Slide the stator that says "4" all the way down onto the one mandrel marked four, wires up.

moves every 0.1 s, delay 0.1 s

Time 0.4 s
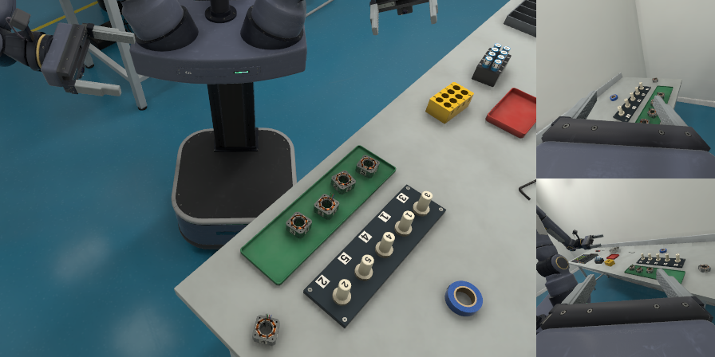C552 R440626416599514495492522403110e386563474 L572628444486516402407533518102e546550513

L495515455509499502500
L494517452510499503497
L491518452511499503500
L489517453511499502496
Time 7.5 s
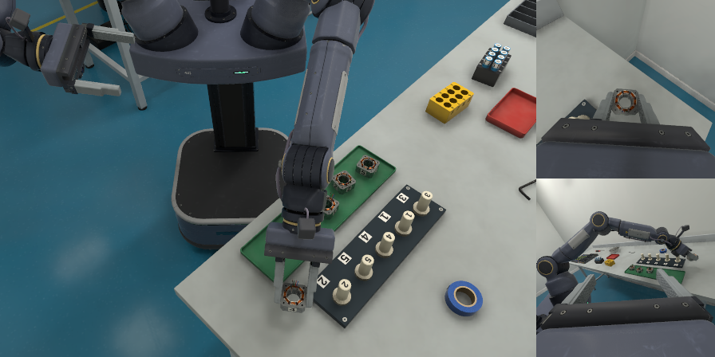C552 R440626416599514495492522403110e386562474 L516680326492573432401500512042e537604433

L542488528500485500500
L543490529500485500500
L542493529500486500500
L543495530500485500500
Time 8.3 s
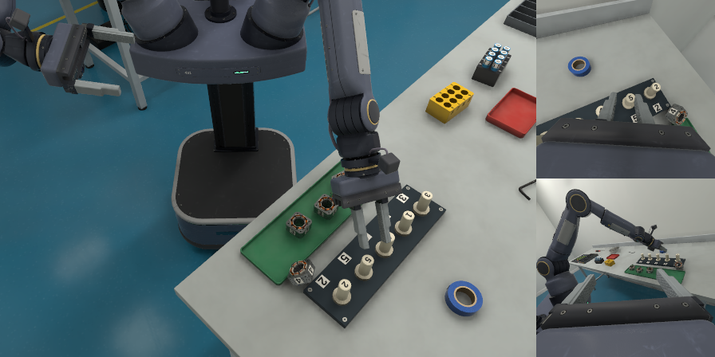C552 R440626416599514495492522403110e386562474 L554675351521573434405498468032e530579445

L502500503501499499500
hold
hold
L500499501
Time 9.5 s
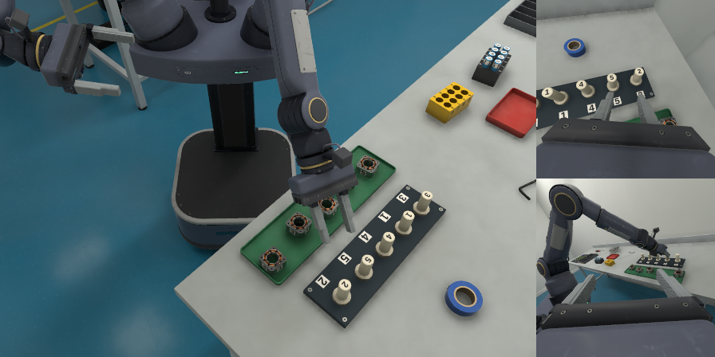C552 R440626416599514495492522403110e386562474 L533676354530574440411499455049e506579446

L452505509500491500509e465509506
L452506508501491500500e474509504
L454508507501492500500e478512502
L462512504500493500500
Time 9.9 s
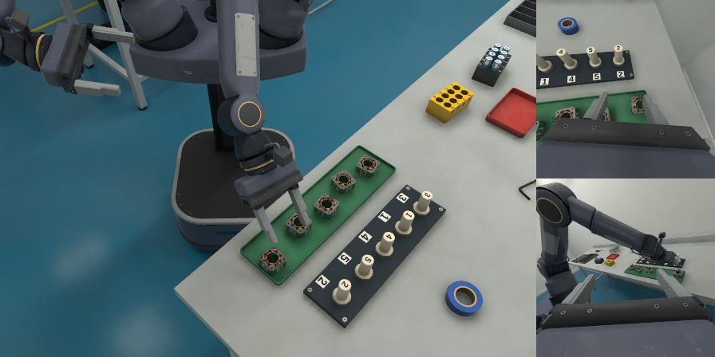C552 R440626416599514495492522403110e386562474 L511679358538574445418500443062e491583449

L471514501500494500500
L487512498500496500500
L498509497
L502504498500499501500e506504494
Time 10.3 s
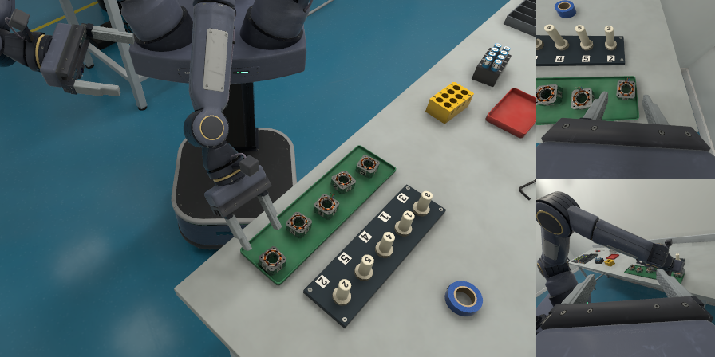C552 R440626416599514495492522403110e386562474 L501684358543574448423500437062e483590448

hold
L501499501500500500500
hold
L501500500
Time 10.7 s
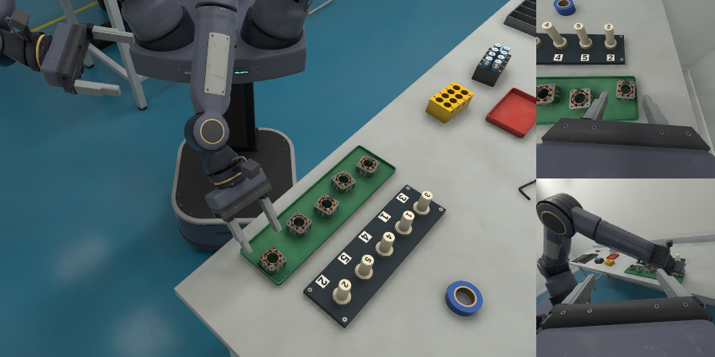C552 R440626416599514495492522403110e386562474 L501685357543574448423500436062e485591447

L504504497
L506508494
L508512492
L509514491
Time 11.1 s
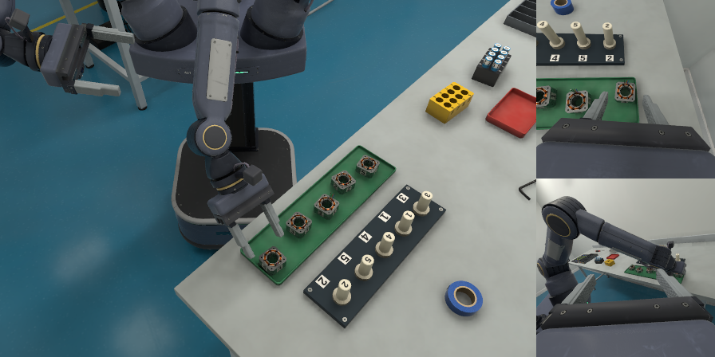C552 R440626416599514495492522403110e386562474 L503688355543574448423500436062e485593445

L509514491
L508511493500500500489
L505507496
L503502498
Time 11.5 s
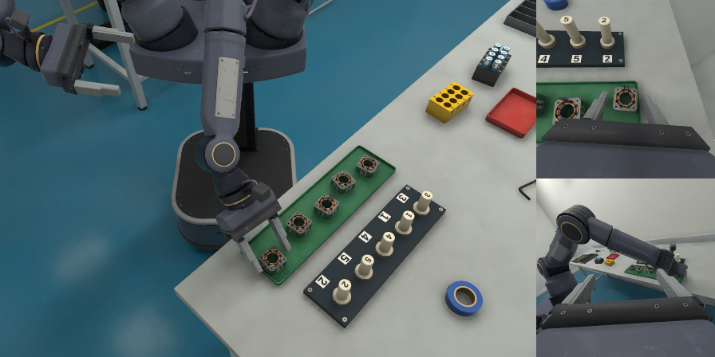C552 R440626416599514495492522403110e386562474 L506694351543574449423500436062e487599441

L502501500
hold
hold
L500499501500500500460
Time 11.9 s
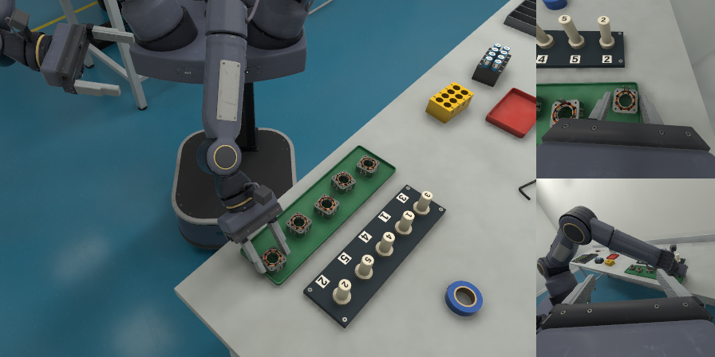C552 R440626416599514495492522403110e386562474 L507694351543574449423500436051e488600440

L500499501500500500460
L500499501500501500490
L501499501500501500490
L501499501500500500490
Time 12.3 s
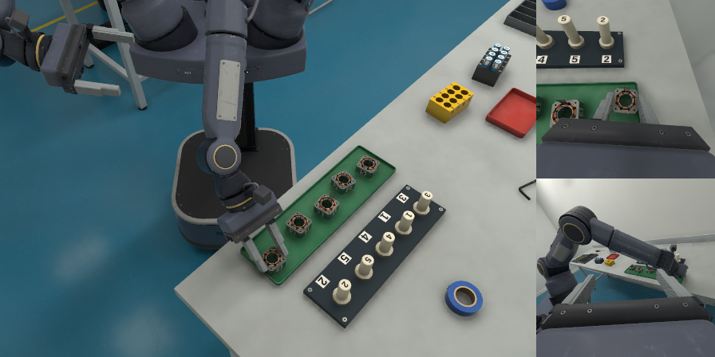C552 R440626416599514495492522403110e386562474 L506694351542574448422501437042e488600440

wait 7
L502499500
hold
L501499501
hold
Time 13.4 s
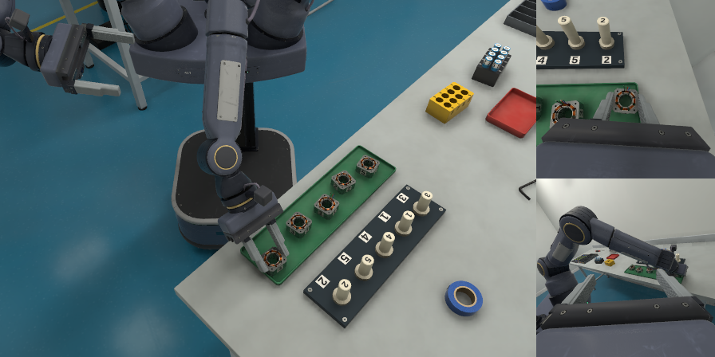C552 R440626416599514495492522403110e386562474 L507694350543574448423501437042e488600440

hold
L501494501
L503487501
L511476502
L520467504
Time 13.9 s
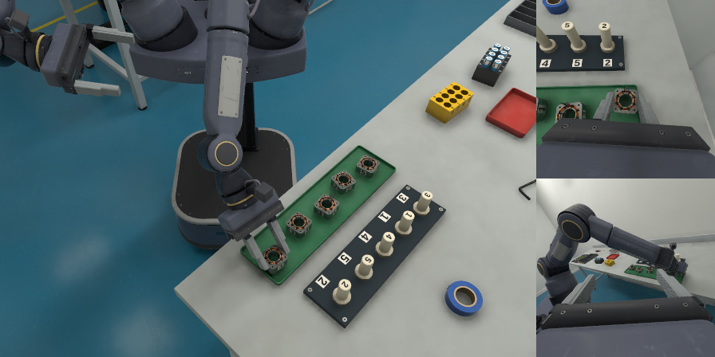C552 R440626416599514495492522403110e386562474 L508691351543574448422501437042e489598441

L530468505500501500500
L538474505500502500500e521477506
L543481505499503500500
L546484506
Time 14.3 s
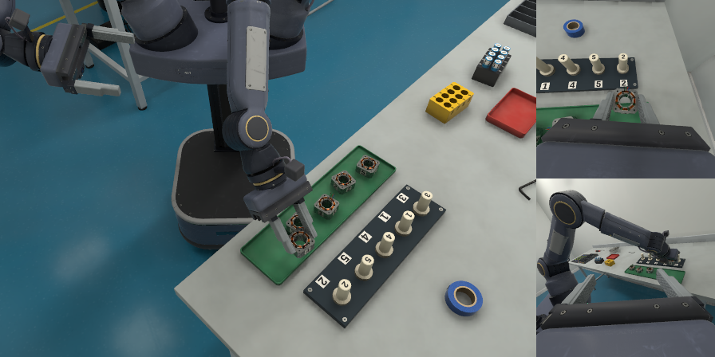C552 R440626416599514495492522403110e386562474 L522678352541574447421500439042e497586444

L547488507500502500500
L547491507500502500500
L548494507500502500500
L548497506500503500500
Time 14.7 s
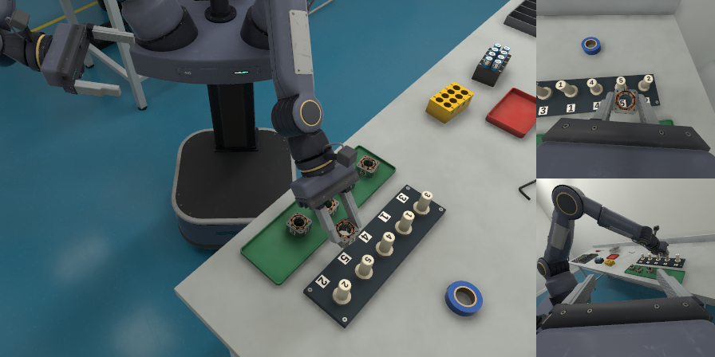C552 R440626416599514495492522403110e386562474 L542674354540574446419500441042e509580445

L543500506
L537503506500502500500
L527504505
L516505503
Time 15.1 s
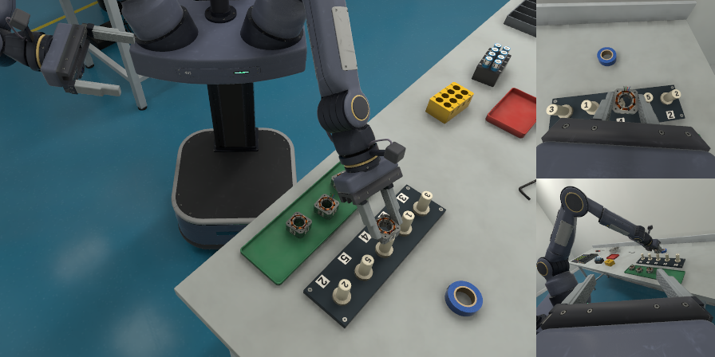C552 R440626416599514495492522403110e386562474 L560675356538574445417501444042e522578445

L506503501
hold
hold
hold
hold
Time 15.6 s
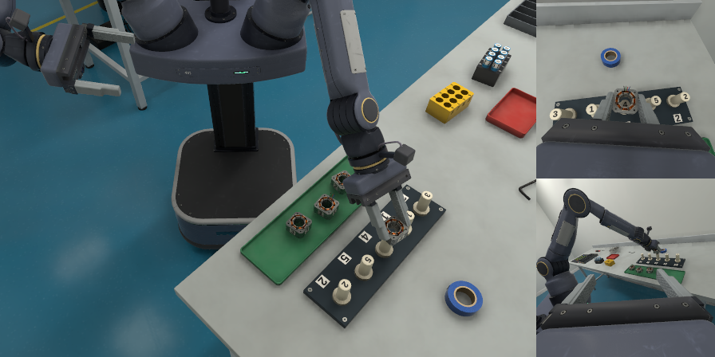C552 R440626416599514495492522403110e386562474 L562676356538574445417500444042e524579444

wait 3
L499500502499501500500
L499502502
L499503501
L500504501
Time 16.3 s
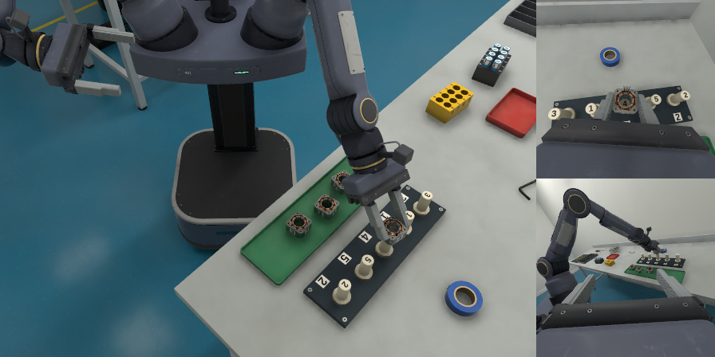C552 R440626416599514495492522403110e386562474 L562677357537574444416500445042e523579444

L500504501
L500503501
L500502501
L500503501
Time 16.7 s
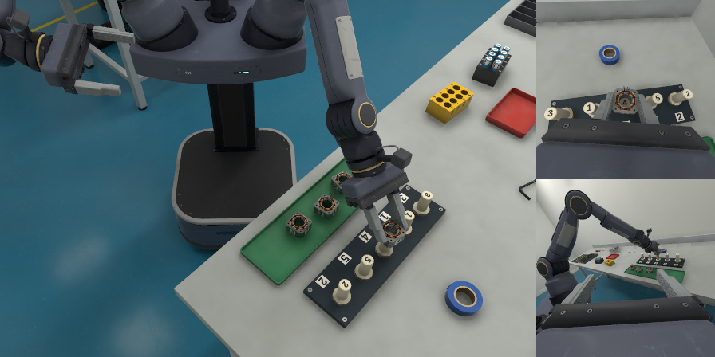C552 R440626416599514495492522403110e386562474 L562680357537574444416500445042e522581443

L500503502
L500504502
L500505501
L500504501
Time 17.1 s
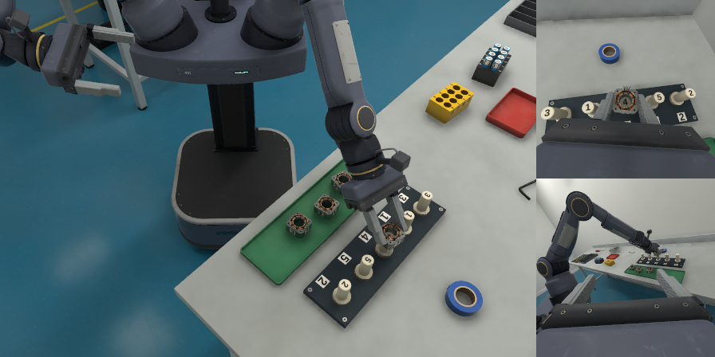C552 R440626416599514495492522403110e386562474 L562681357537574444416500445042e520582442

L500504502
L500505502
L500505501
L500505501
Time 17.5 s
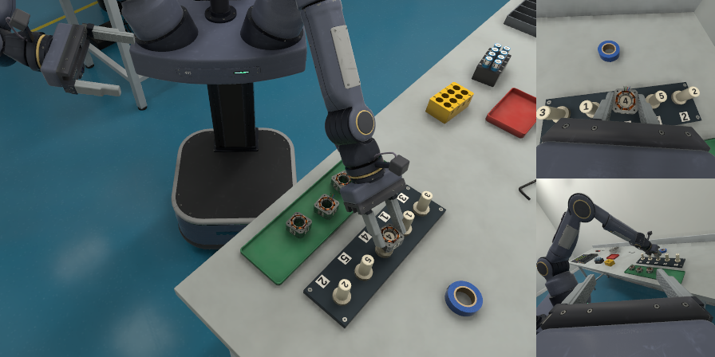C552 R440626416599514495492522403110e386562474 L562684357537574444416500445042e520584441

L500504502
L500504502
L500505502
L500504502
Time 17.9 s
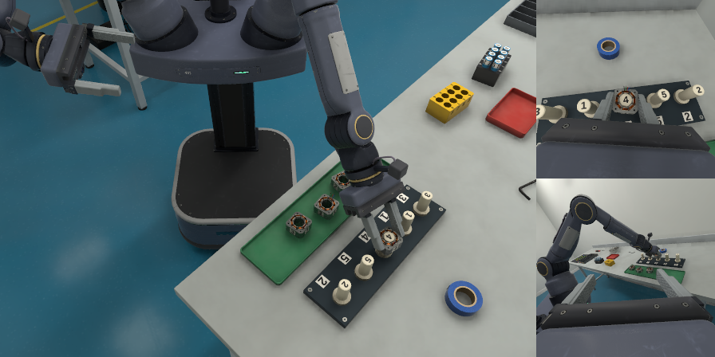C552 R440626416599514495492522403110e386562474 L562687357537574444416500445042e518587439

L500505502
L500505502
L500505502
L500504502
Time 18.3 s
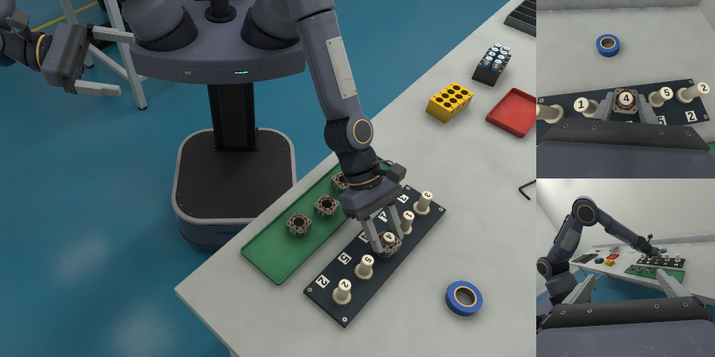C552 R440626416599514495492522403110e386562474 L562689357537574444416500445042e517588439

L500504502
L500505502
L500504502
L500499501500500500500
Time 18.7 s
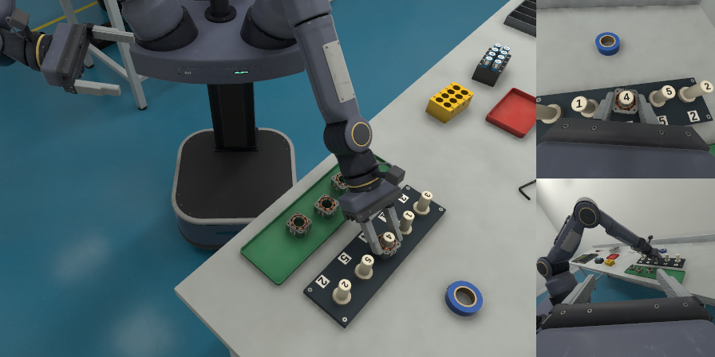C552 R440626416599514495492522403110e386562474 L562690357537573443416500445042e515590438

hold
hold
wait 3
L500500501500500500516
hold
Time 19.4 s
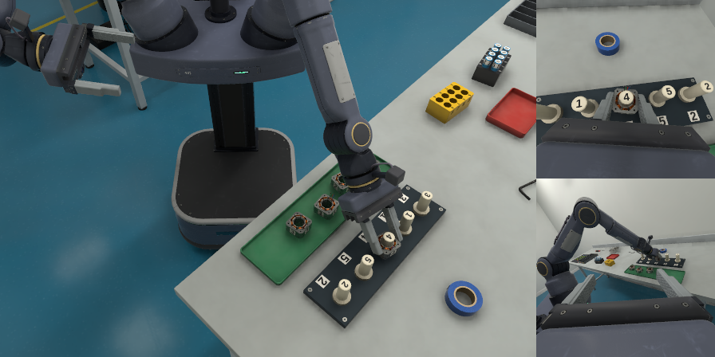C552 R440626416599514495492522403110e386562474 L562690357537574444416500445042e515590438

hold
L500499501
L500498502
L499494504
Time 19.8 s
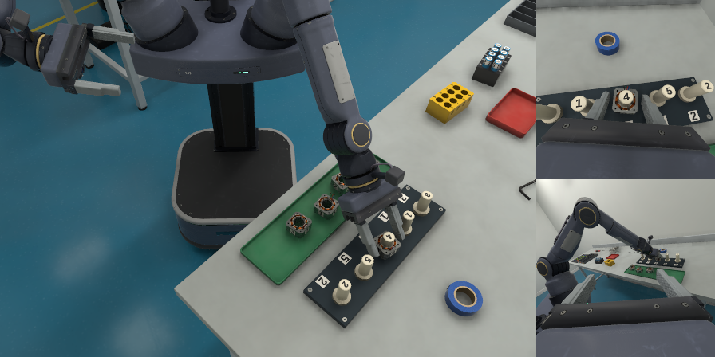C552 R440626416599514495492522403110e386562474 L562690357537574444416500445058e515590438

L497488506
L494476510
L491465515
L489458517
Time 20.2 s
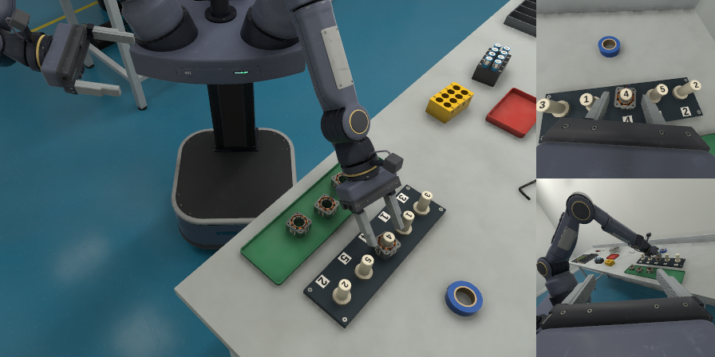C552 R440626416599514495492522403110e386562474 L560683360537574443416500445058e515585441

L489457517
L490459515
L493464513
L495472509
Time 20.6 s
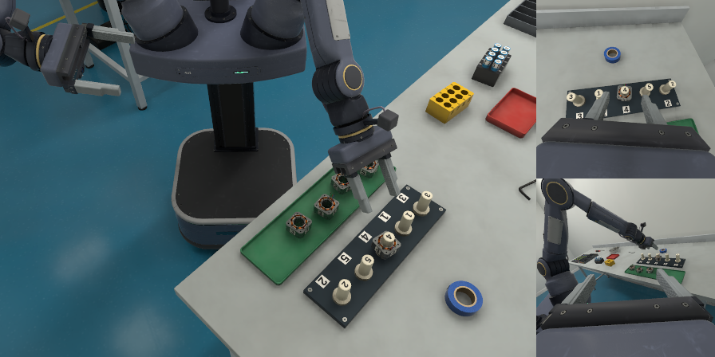C552 R440626416599514495492522403110e386562474 L555665367537574443416500445058e518569453

L497483506
L498493503
L500497502
hold
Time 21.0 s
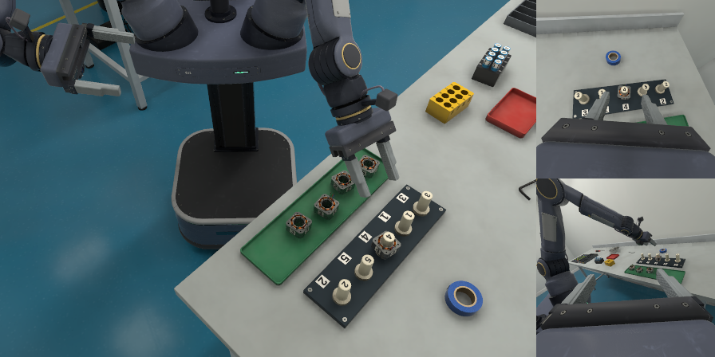C552 R440626416599514495492522403110e386562474 L554658369537574444416500445058e521564460

hold
hold
hold
hold
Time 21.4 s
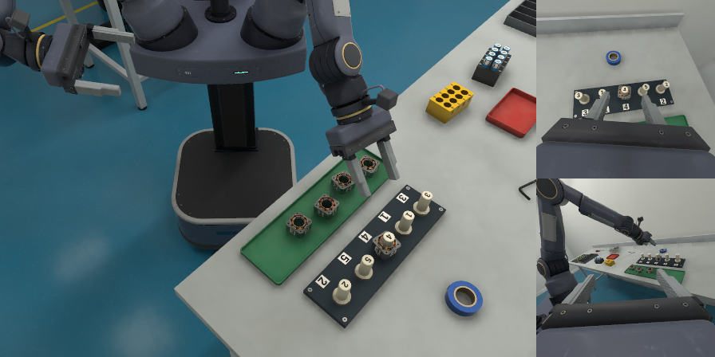C552 R440626416599514495492522403110e386562474 L554658369537574444416500445058e521563460

hold
hold
hold
hold
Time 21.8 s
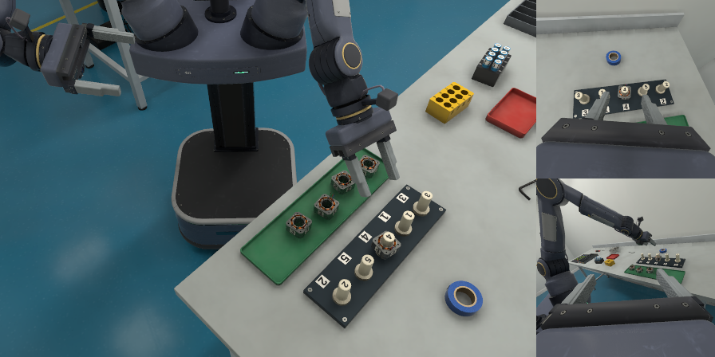C552 R440626416599514495492522403110e386562474 L554658369537574444416500445058e521563460

done
